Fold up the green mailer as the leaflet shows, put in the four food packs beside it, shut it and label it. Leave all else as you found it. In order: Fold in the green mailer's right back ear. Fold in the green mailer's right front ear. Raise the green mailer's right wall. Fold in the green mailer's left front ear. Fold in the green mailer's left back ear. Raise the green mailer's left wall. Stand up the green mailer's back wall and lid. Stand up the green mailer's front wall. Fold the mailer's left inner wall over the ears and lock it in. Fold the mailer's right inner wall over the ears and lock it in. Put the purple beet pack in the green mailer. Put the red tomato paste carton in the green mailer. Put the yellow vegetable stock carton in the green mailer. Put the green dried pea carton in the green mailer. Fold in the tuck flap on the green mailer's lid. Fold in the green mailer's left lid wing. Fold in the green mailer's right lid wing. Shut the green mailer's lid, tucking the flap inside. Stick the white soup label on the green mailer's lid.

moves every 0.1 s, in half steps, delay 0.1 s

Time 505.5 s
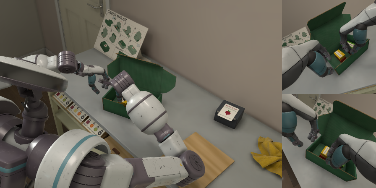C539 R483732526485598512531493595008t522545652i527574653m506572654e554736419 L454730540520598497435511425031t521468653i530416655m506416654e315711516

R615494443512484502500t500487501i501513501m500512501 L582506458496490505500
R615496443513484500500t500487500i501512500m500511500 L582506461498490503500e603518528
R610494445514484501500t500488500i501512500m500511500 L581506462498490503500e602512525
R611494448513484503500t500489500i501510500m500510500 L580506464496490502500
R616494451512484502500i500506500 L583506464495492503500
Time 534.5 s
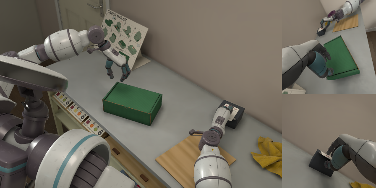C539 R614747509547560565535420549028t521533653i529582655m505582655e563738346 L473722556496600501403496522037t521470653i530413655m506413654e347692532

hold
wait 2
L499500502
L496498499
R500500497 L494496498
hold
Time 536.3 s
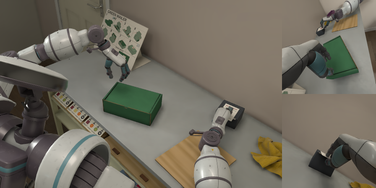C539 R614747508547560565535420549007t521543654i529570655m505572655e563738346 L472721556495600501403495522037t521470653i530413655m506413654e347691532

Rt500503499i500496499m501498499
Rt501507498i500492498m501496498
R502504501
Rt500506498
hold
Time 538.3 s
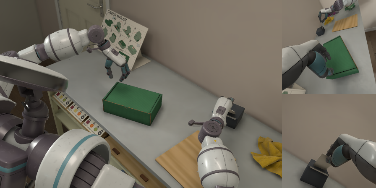C539 R609724503547560565535420549000t522550652i530565654m506567654e571721339 L472721556495600501403495522037t521470653i530413655m506413654e347691532

R400460523504494498500t501516494i499487494m500494497e500516523
R387484535504494498500e492546539
R389488539505494497500e487554548
R386488540505492497500e485556554
R386488537504492498500e481556559
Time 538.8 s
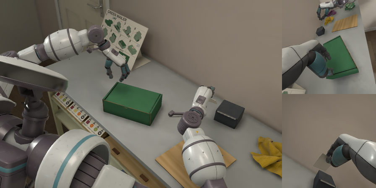C539 R583713508544557569532418548000t521550652i528565654m506567654e571725346 L472721556495600501403495522037t521470653i530413655m506413654e347691532

R386488537504492498500t502517494i501486494e479558565
R388488538505492497500e475556570
R386490540504492498500e471556574
R386488540504492498500e468552579
R386490537504492498500e464552581
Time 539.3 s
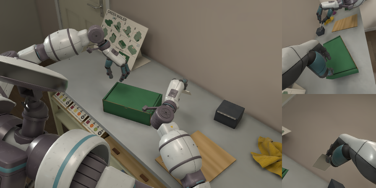C539 R552709518541553574527416546000t522550652i531564654m506567654e564740364 L472721556495600501403495522037t521470653i530413655m506413654e347691532

R386488537505492497500e460550583
R388488538505492497500e455546585
R388488538504492498500e451542587
R388490538504492498500e447538586
R392490536506494499500e445534582
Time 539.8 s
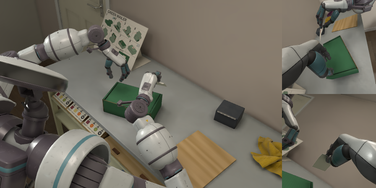C539 R520706529537550579522413545000t522550652i531564654m506567654e553753386 L472721556495600501403495522037t521470653i530413655m506413654e347691532

R409492530504494498500e452526567
R433492523504494498500e464518548
R503502500500498500500
hold
R499502502500500500500
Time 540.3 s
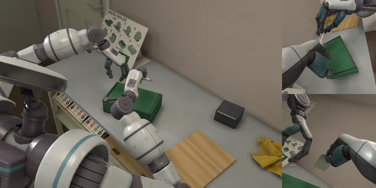C539 R506705533535547581520412543000t522550652i531564654m506567654e545758397 L472721556495600501403495522037t521470653i530413655m506413654e347691532

hold
hold
Re506494502
R500500500e525474504
Re542452505
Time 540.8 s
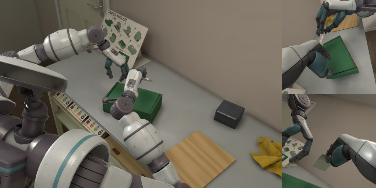C539 R506705533535547581520412543000t522550652i531564654m506567654e545758397 L472721556495600501403495522037t521470653i530413655m506413654e347691532

Re549442506
Re548440507
R502504501
hold
hold
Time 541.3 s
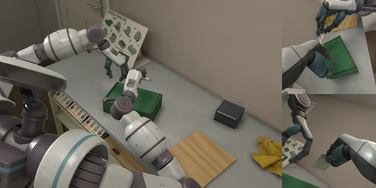C539 R506705533535547581519412543000t522550652i531564654m506567654e552751398 L472721555495600501403495522037t521470653i530413655m506413654e347691532

hold
hold
L503500502
R502490501e450544496 L504490501e511522496
R502472501e385588493 L504470501e524540489
R503456500501500498500e346590495 L502456501501500498500e532538485
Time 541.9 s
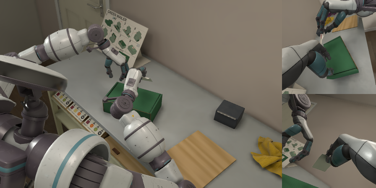C539 R506703533535548581520412543000t522550652i531564654m506567654e548754398 L472719556495600501403495522037t521470653i530413655m506413654e348693532

R501450498e339566500 L498448499e535524482
R500454497e344542503 L497452498e535514482
R501470498e352526500 L501468498e532508479
R504492501500502500500e363526498 L503492500e529520482
R504506501e403524500 L503506500499500502500e522524489
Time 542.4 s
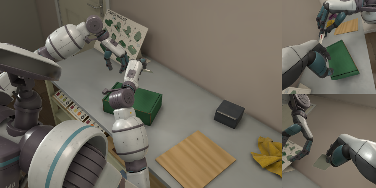C539 R506692533535547581519412543000t522550652i531564654m506567654e509769397 L472707556496600502403496522037t521470653i530413655m506413654e356699527

Le511514496
hold
hold
R497502500 L501502498
R490518503e507502488 L503518500
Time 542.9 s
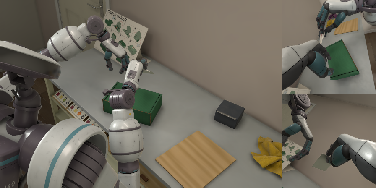C539 R506693533535547581519412543000t522550652i531564654m506567654e497772397 L472709556495600501403495522037t521470653i530413655m506413654e359702525

R485540506e521502473 L508536499
R481562508t502516494i498485494e530502460 L513546500500500503500
R475576508e502510456 L516546500
R475580508503500500500e481514457 L513546500
R475580508e490510458 L508542499
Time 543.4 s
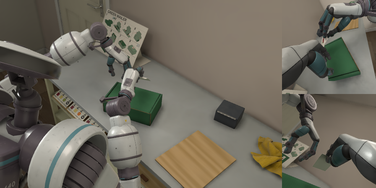C539 R501707535535547581519412543000t522550652i530564654m506567654e499773390 L475719556494600501403494522037t521470653i530413655m506413654e360706524

R482566506e496506466 L504522501
R493552502e487508474
R497530500e488506486
R500510500
hold
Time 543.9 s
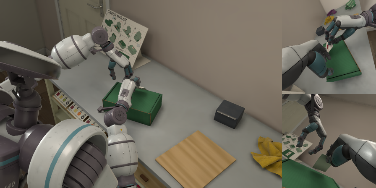C539 R498721536536546581519411542000t522550652i530564654m506567654e496776381 L476723556494600501403494522037t521470653i530413655m506413654e361709523

hold
hold
hold
hold
R500498500 L501498498
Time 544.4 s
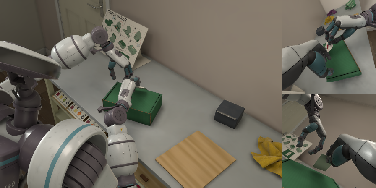C539 R498721536536546581519411542000t522550652i530564654m506567654e496776381 L476723556494600501403494522037t521470653i530413655m506413654e360708523

hold
hold
hold
R499514494500502500500
R497528490498504499500 L503502500
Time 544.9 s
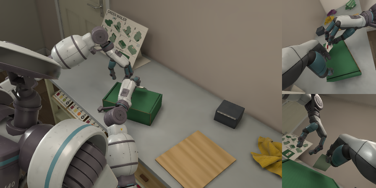C539 R498721536536546581519411542000t522550652i530564654m506567654e496776381 L476723555494600501403494522037t521470653i530413655m506413654e361708523

R494534488 L518510494
R493532487497502500500 L534518489
R494534485495502503500 L551526484
R495532483491500505500 L557530484501500498500
R496532486484500508500e523494490 L553534481
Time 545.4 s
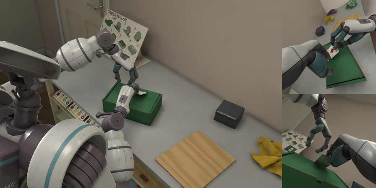C539 R497730532537549579521413544000t522550652i530564654m506567654e490778375 L485727553494600501403494522037t521470653i530413655m506413654e366710523

R496532489478500511500 L543536481
R497528495474500513500 L531540481
R498526499473500512500 L520542485
R499514502481498508500 L510540490
L504538495
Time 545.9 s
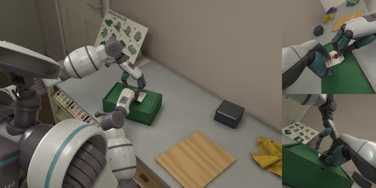C539 R496738530532567567528426561000t522550652i530564654m506567654e496776377 L494737549495600501403494522037t521470653i530413655m506413654e373715520

L500536497
L496540499
L494542501
Li501496502
Li501495502m500497502
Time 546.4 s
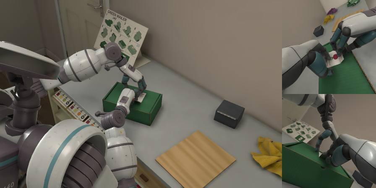C539 R496739529531569566529427562000t522550652i530564655m506567654e498775378 L495740548498600501402498522034t521470653i529417653m506416653e372718519

Li501494502m500496502
Rt502512496i499488495m500496499 Li501493503
Rt501504499i500496499m500499500 Li501492503m500495503
R500496503t500499500i500501500m500500499 Li501492503m500495503
Rm500501500 Li501491503m500495503
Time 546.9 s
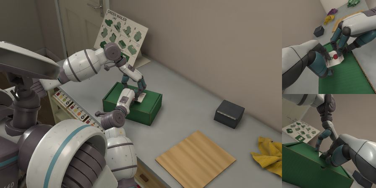C539 R496739529531569566529427562000t522549653i531565655m506568655e498775378 L494740548499600501402499522035t521470653i529416654m506415654e372718519

Ri500501500m500501500 Lm500495502
R500496503t501500499i500501500m500502500 Li501490502m499494502
R503494502t501498499i500503500m500504500
R504492501t501494500i500509500m500507500 Li502490502
R504492498t501491500i500511500m500508500 Li502489502
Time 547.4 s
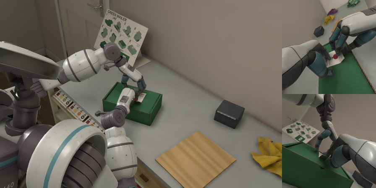C539 R496738530531569566528427562005t522544653i530567655m506571654e498775378 L494740548499600501402499522036t521470653i529415654m506414654e372718519

R504492498t500492500
R504492501t499495499 Lm500495503
R503492500 Li501489502
Li501488502
Rt498501499i499500500
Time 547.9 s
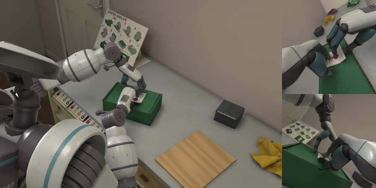C539 R497737530531568566528427562024t523533653i530577655m506578654e499775379 L494740549499600501402499522036t521470653i530415654m506413654e372718519

Rt497502500
Rt497503500 Li501487502
R504498498
Rt497503499
Rt497503499 Li501487502
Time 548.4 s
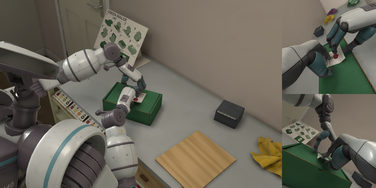C539 R496736529531568566528427562022t523535653i529577655m506578654e499775379 L494740549499600502402499522036t521470653i530414654m506413654e371718519

hold
Rt497503499 Li501486502
R506500499t496503500
hold
hold
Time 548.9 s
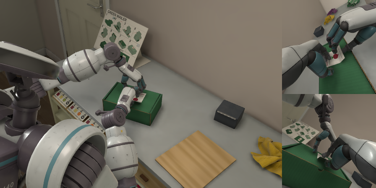C539 R496736529531568566528427562020t522537653i529577655m506578654e499775378 L494740549499600502402499522037t521470653i530414654m506413654e371718519

Li501486502
hold
Li501485502
Rt497500499
R503504502t502500500
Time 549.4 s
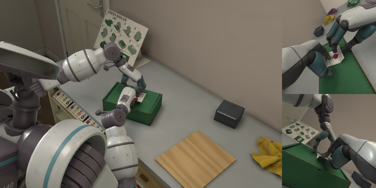C539 R497736528531568566528427562018t519538653i529577655m506578654e499775378 L494740549499600502402499522037t521470653i530414654m506412654e371718519

R503504502 Lm500496503
hold
R505502504 Li500484502
Lm500497503
R503504502
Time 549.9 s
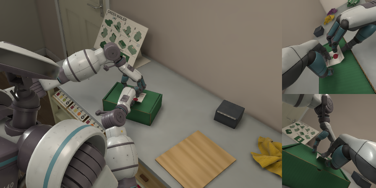C539 R497735528531568566528427562019t521538653i529577655m506578654e499775378 L494740549499600502402499522037t521470653i530414654m506412654e371718519

hold
Lm500497503
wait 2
Li501484502
hold
R505506507
R507508508
